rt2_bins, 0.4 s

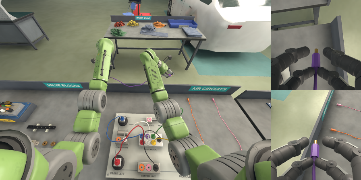R 668 -225 324, 25 -70 -67, -94 -34 0, 19, tips 19 -17 147, 18 18 147, -18 5 144, -18 -12 147. L 635 247 297, 3 24 -97, 99 -16 -1, 19, tips 18 18 147, 18 -17 146, -18 -9 146, -18 10 146. Base. Camera 111 3 810, 63 2 -78, 3 -100 0

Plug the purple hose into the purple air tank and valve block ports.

0 129 128 130 128 128 128 217 128 128 128 128 128 128 128 128 128 128 128 128 129 128 130 128 128 128 217 128 128 128 128 128 128 128 128 128 128 128 128 128 128 128
